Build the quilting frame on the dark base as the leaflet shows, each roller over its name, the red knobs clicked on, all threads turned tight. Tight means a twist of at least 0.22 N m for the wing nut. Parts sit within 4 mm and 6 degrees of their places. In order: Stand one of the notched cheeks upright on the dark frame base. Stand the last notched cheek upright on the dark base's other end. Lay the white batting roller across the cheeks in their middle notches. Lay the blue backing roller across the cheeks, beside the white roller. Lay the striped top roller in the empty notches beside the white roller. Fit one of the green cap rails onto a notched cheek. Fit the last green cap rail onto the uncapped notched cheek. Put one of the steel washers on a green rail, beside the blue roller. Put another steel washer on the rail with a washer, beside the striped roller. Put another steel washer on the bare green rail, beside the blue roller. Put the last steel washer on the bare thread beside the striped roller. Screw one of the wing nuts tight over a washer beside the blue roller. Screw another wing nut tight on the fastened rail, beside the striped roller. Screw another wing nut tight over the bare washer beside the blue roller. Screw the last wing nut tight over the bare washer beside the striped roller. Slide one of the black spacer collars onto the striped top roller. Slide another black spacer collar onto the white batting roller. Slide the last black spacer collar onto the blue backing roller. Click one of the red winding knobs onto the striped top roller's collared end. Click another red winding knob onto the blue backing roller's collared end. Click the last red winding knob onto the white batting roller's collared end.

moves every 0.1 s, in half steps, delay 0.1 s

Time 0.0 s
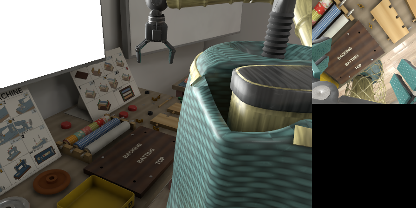C524 R504579525500600500600500504112e622507508

hold
R500506500
R500520500e500518500
R500536500e500536500
R500546500e500544500
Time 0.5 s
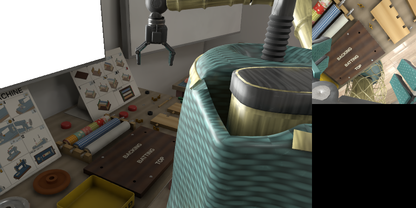C524 R504584525500600500600500504112e622512508

R500546500e499544502
R498542499e499542502
R500530500e501536498
R500514500e502522497
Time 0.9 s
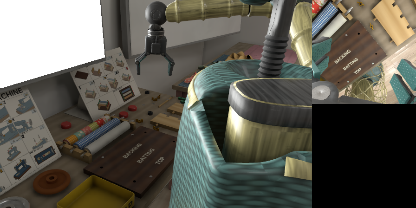C524 R504593525500600499600500504112e622521508

hold
hold
hold
hold
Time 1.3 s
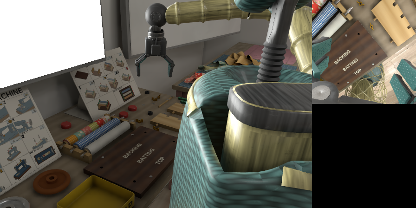C524 R504593525500600500600500504112e622521508

hold
B500500496
B500500488
B500500478
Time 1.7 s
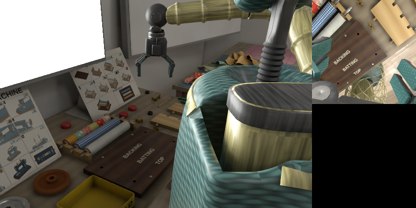C524 R507593526500600500600500502112e624521507

B500500469
R503500499 B500500461
B500500454
R502500501 B500500446
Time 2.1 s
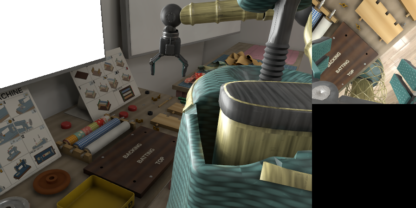C524 R525593531500600499600500491112e639521499

B500500439
B500500434
R501498498 B500500429
B500500425
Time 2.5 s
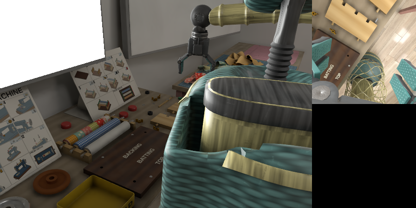C524 R557593535500600499596500471112e663522481

B500500422
R500500500 B500500421
R500500500 B500500421
B500500421
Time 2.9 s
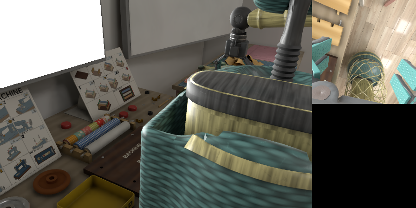C524 R595593532500600499586500449112e685522453

B500500421
B500500425
B500500429
B500500434
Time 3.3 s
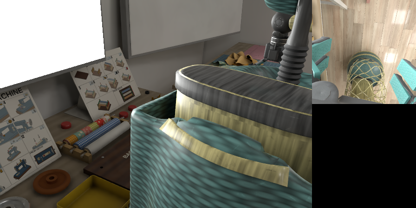C524 R631593519500600500572500430112e700522422

B500500440
B500500446
R497500501 B500500453
B500500461
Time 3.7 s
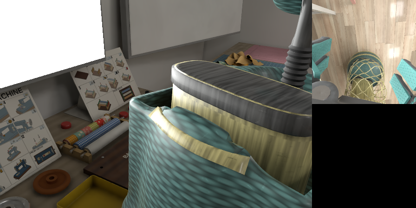C524 R652593507499600500560500420112e705522403

B500500469
R499500502 B500500479
B500500488
R496500502 B502500496
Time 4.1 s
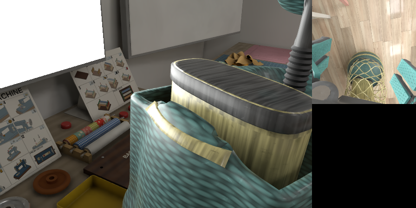C524 R663593499499600500553500415112e707522388

B508500500
B518500501
B529500500
B538500500
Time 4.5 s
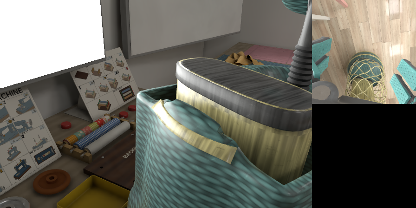C524 R669593503500600500553500415112e713521392

B546500499
B553500499
B560500499
B563500499
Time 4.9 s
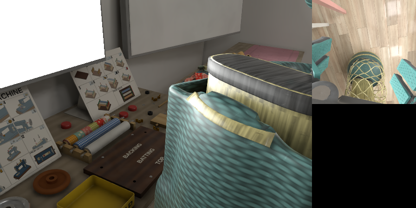C524 R688593515500600500553500415112e732521404

B564500499
B563500499
B561500499
B557500499
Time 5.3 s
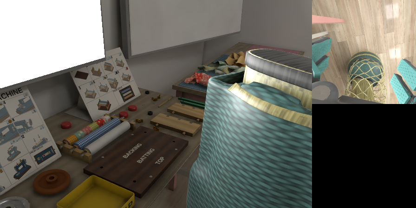C524 R712593530500600500553500415112e756521419

B551500499
B544500499
B534500500
B524500500
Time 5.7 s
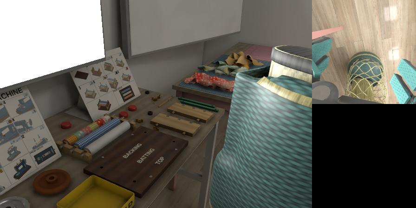C524 R729594540499600499552500415112e772522429

B513500500
B504500501
B500500505
B500500510
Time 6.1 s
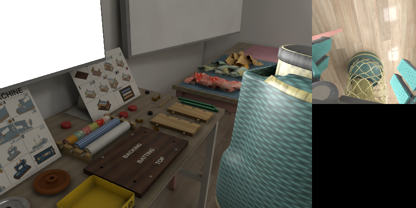C524 R731593542500600500553500415112e775522431

B500500516
B499500522
R497500501 B499500527
B500500532
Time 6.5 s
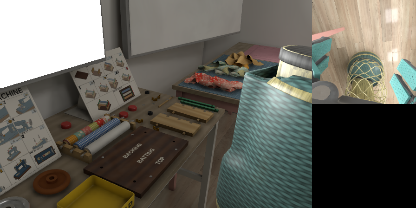C524 R723593548500600500558500419112e774522441

B500500537
R499500502 B500500543
B500500548
B500500552
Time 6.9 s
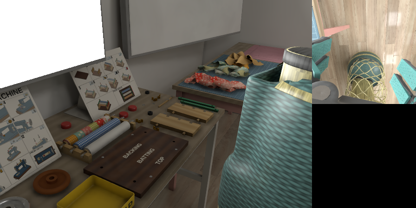C524 R705593559500600500568500427112e770522459

B500500556
R499500502 B500500560
B500500564
B500500568
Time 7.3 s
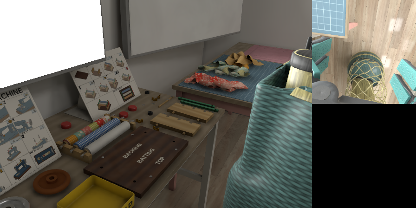C524 R678593571500600499580500440112e760522484

B500500571
B500500573
B500500576
B500500579
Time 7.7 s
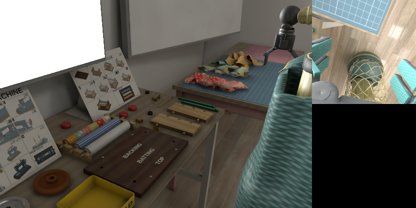C524 R643593578500600499592500460112e742522512

R498500499 B500500580
B500500582
B500500583
B500500584
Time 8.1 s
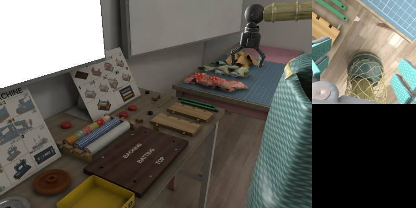C524 R603593576500600499599500484112e715522537

B500500585
B500500584
B500500584
B500500583
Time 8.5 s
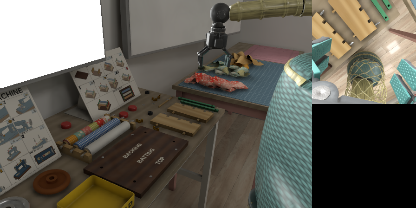C524 R563593564500600499599500510112e682522555

B500500583
B500500581
B500500579
B500500576
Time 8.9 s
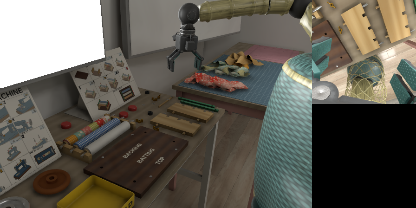C524 R529593543501600500594500535112e646522564

B500500574
B500500572
B500500568
B500500564
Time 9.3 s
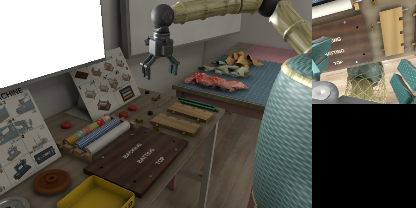C524 R504593518501600500584500555112e614522564

B500500561
B500500557
B500500553
B500500547
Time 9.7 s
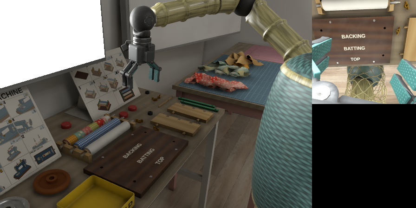C524 R489593494501600500573500569112e588521559

R502500501 B500500543
B500500538
B500500533
B500500527
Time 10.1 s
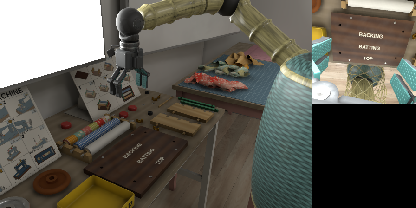C524 R481593476501600500564500577112e572522553

R502498501 B500500522
B500500517
R501500503 B500500512
hold
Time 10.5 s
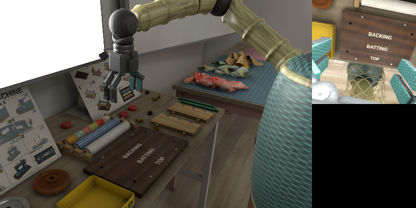C524 R478593468501600500560500580112e565522550

hold
R500496500 B500500500
R500482500
R504470505
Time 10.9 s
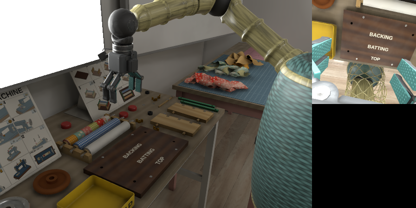C524 R478592468501600500559500580112e565521550

R521482528500498500500
R538508554
R549536575500498500500
R555552585500496500500
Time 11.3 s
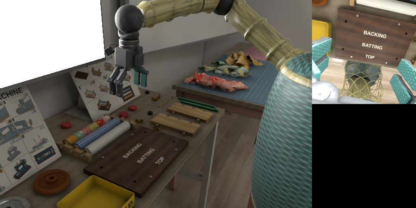C524 R485593479500600500558500581112e574522559

R556558586
R556558586500496500500
R556556586
R557556584501496498500
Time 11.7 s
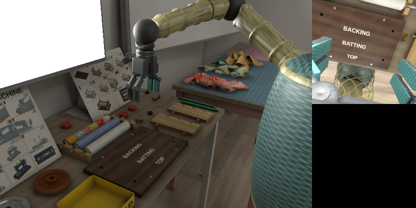C524 R498606498500600499556501583112e589530575

R557556584
R556558586501498498500
R556556586500496500500
R556556583500496500500
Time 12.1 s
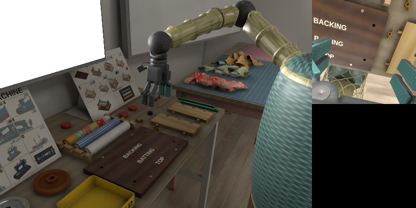C524 R511619517500600499554501584112e606539588

R556556583
R556556586503498499500
R556556586503496499500
R556556583501496498500
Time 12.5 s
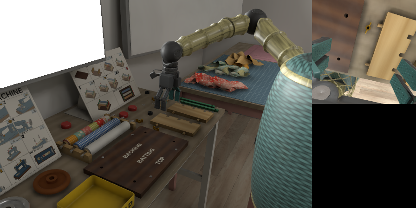C524 R523632536500600500552500586112e624548596

R551552576
R543546562500498500500
R526540538
R509532517
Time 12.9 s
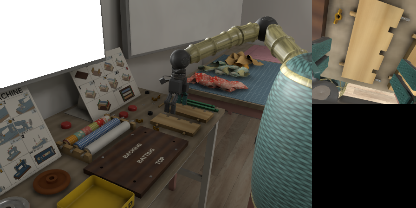C524 R532642550500600499550501587112e637555600

R501520503
hold
hold
hold
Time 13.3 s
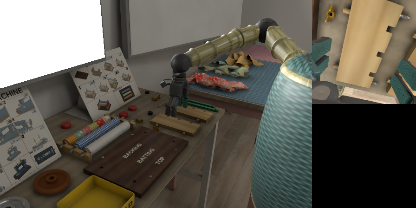C524 R533645551500600499550500587112e637556600

hold
hold
hold
R498498499
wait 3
R499514497
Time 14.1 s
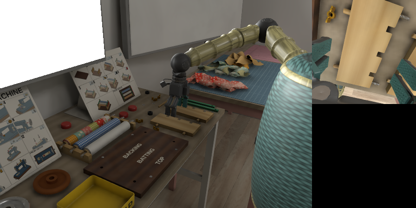C524 R532645551500600499550500587112e637556600

R499528497
R500542500
R500550500e488530505
R501552498
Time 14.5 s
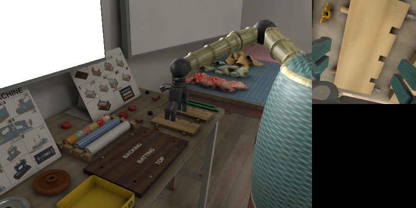C524 R532654550501600500550500587112e635560601

R499546497
R498534499
R500526500
R501514498
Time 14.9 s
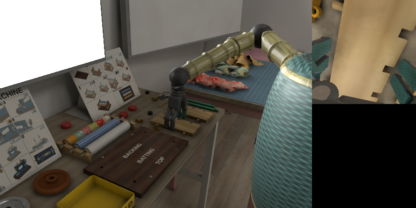C524 R532661550501600500550500587112e633563602

R501504498
hold
R500498500500498500476
hold
R500500500
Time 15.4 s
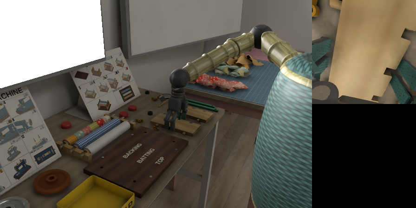C524 R532663550500600499549500587109e633564602

hold
hold
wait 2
R499482497
R498464492
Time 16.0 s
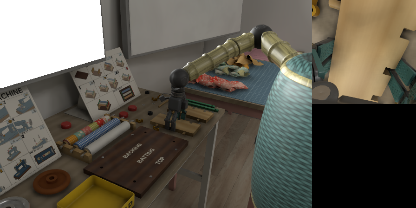C524 R533662550500600499549500587100e633563602

R489454468
R476456442
R462474418
R452490405e404490479
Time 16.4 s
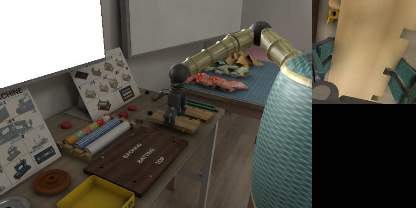C524 R529654541500600500549500587100e624557599

R451498409500500500500
R459498423
R471500443
R481504461
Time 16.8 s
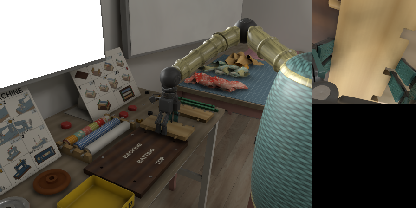C524 R519653523501600500550499587100e606556594

R489516480
R495522493
R501516498
hold
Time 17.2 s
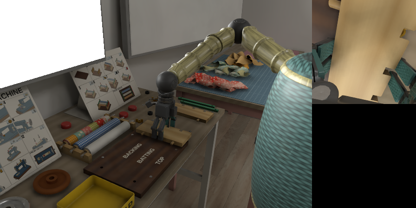C524 R517657519501600500550500587100e602558593

hold
hold
R498500499500500500512
hold
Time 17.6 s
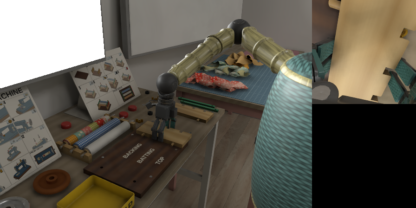C524 R517657519500600500550500587100e602558593

R500498500
hold
R500496500
R500482500
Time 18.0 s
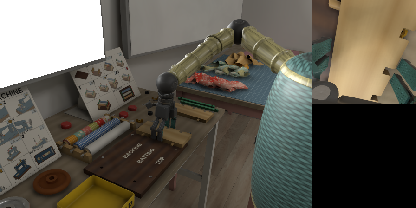C524 R517657519500600500550500587112e602557593

R500468500501500503500
R503464506497494517500
R505468515495488532500
R507476520493484544500e607526535
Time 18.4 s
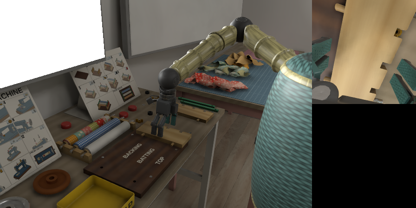C524 R517651520492600498547505588112e612556596

R507484520491482551493e624546538
R506486522491480551500e629556533
R507486523491480551483
R508488521490480552500
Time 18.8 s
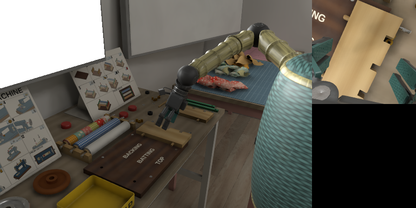C524 R519647525457590489528525593102e639567603

R507488520490480552490
R507488520490480552500
R508490518490482552490
R506490517490482552500
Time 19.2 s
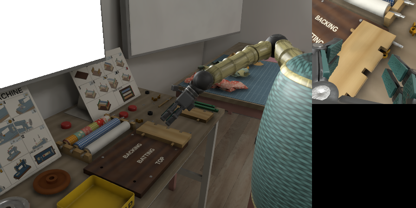C524 R520644529429566475502537593083e664579603

R505492515490480550484
R506496513487482539500
R507500511485486526500
R507498511483488520500
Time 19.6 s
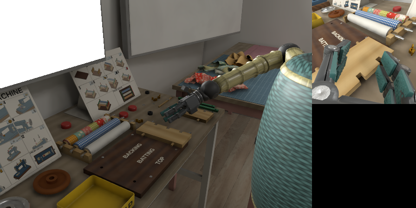C524 R522643532417538460477542588061e674583602

R506498510482490515486e488456500
R508500507483492502500e479448500
R509504505483492490500e475438499
R506502506483494485500e473434498
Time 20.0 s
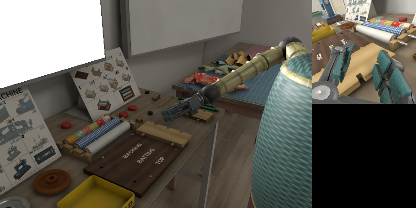C524 R524642535418526450468552579046e671572602

R506502506483494485494e470442496
R508504507477492475500e462434494
R509508505471492462500
R507510504470492457500
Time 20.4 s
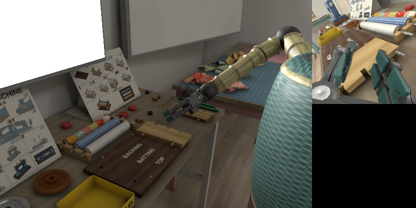C524 R526643536425530441474569568040e662556600

R507512504468490456500
R505514503468490456500
R502516504468490456500
R500516500469492459500
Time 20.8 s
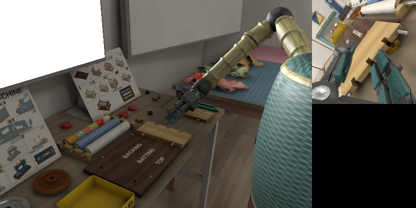C524 R528646538440536428496588547040e641537594

R499516497469492461500
R496520491479494472500
R491524483491496488500
R493518484
